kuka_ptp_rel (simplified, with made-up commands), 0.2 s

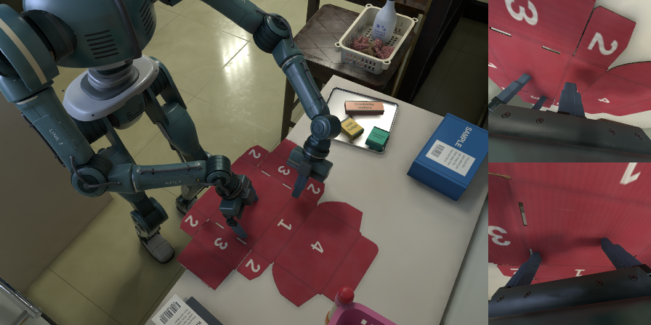R joints 30 6 -51 75 20 -73 21, 495 -9 738, 30 14 -94, -43 90 0, 110. L joints 56 23 -73 49 97 -60 -69, 563 119 770, 3 -53 -85, 99 15 -6, 0. Torso joints 433. Base. Camera 866 -389 1734, -41 41 -81, 75 66 -4

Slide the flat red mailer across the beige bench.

R: PTP_REL {A1 -0.71, A2 1.85, A3 -0.08, A4 2.58, A5 2.07, A6 -3.07, A7 -1.93}
L: PTP_REL {A1 0.01, A2 -0.08, A3 0.00, A4 -0.17, A5 0.05, A6 -0.03, A7 -0.09}
